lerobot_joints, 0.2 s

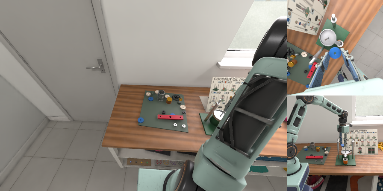R joints 30 32 -18 92 11 58 -4, 415 -357 221, -1 1 -100, -74 -68 0, 45. Torso joints 399. Base. Camera 1 139 737, 70 4 -71, 6 -100 0
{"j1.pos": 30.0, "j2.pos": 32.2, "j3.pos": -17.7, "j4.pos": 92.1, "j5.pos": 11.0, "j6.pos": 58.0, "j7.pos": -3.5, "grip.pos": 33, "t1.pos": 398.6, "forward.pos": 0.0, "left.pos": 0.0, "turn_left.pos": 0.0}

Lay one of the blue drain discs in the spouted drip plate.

{"j1.pos": 30.3, "j2.pos": 37.8, "j3.pos": -17.1, "j4.pos": 83.0, "j5.pos": 12.0, "j6.pos": 60.8, "j7.pos": -1.9, "grip.pos": 30, "t1.pos": 398.6, "forward.pos": -0.1, "left.pos": -0.1, "turn_left.pos": 0.0}
